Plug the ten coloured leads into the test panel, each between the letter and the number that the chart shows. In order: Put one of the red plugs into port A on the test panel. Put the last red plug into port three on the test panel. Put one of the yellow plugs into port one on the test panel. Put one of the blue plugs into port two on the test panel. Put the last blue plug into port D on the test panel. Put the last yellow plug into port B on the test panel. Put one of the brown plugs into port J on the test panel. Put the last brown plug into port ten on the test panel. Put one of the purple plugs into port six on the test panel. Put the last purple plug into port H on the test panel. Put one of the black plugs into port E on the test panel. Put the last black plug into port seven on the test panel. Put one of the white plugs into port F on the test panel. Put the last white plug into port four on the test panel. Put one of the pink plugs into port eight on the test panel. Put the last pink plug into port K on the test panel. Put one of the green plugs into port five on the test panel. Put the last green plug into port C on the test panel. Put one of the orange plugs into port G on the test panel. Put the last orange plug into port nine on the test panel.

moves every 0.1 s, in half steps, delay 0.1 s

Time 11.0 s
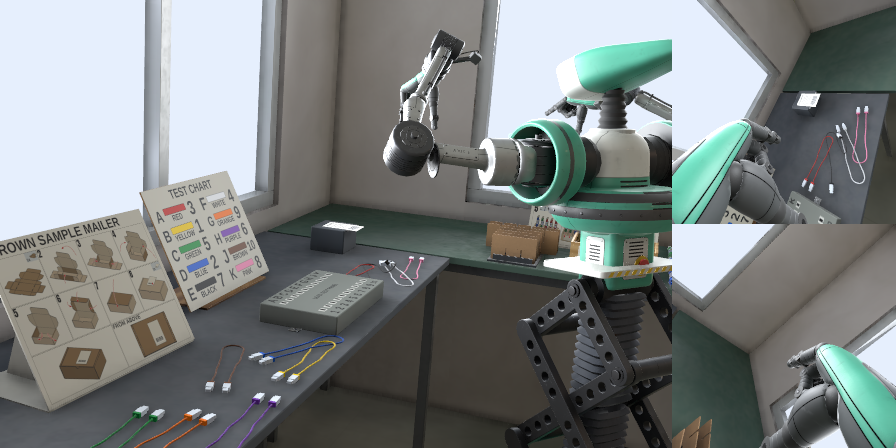C512 R675549885471583547433447552072t515488623i515606624m506544575r490540566l479539560e774555812 L559546788500600500548500412072t515512623i516394624m506456575r490460567l479461559e544553707

R552558454442530493500e513480475 Le498500500
R546546455451526492500
R537536458461522493500
R530528465468518494500
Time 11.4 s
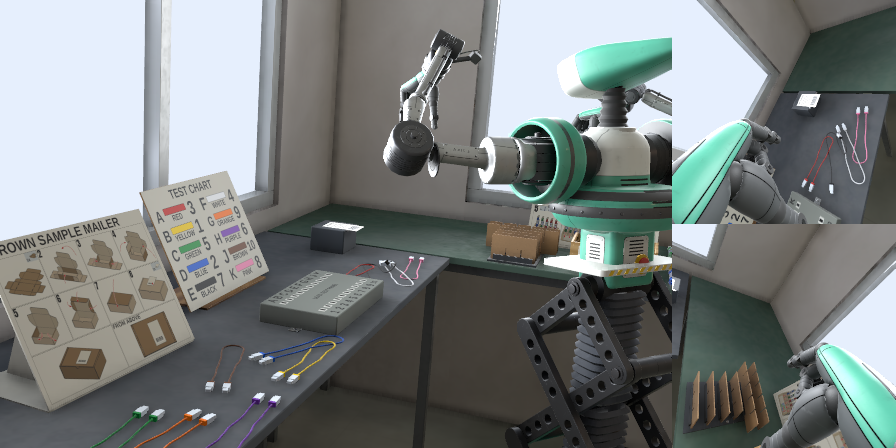C512 R688564874482598510448482583072t515488623i515606624m506544575r490540566l479539560e777550806 L559545788500600500548500412072t515512623i516394624m506456575r490460567l479461559e544553707

R523518475476514495500
R516510484484510496500e499492496
R507506489492506497500e500494496 Le498500502
Re498496500
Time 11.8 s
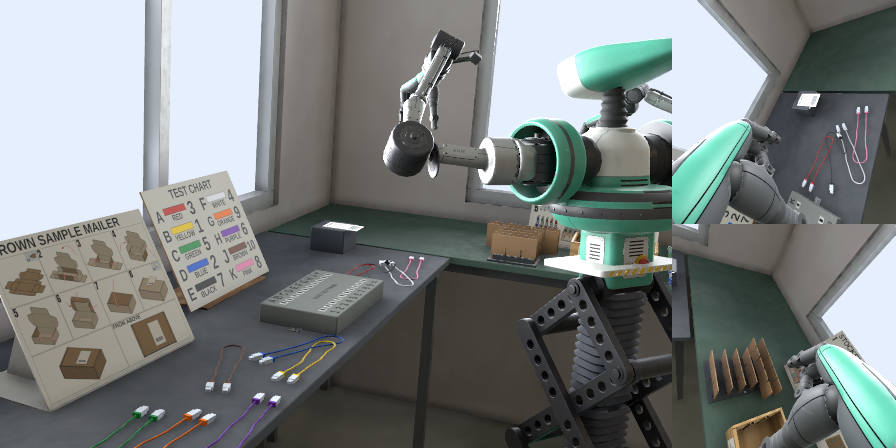C512 R693567869485599498456496590072t515488623i515606624m506544575r490540566l479539560e778549803 L559546788500600500548500412072t515512623i516394624m506456575r490460567l479461559e544553707

hold
hold
hold
L492516503498496504500t500496501i500504501
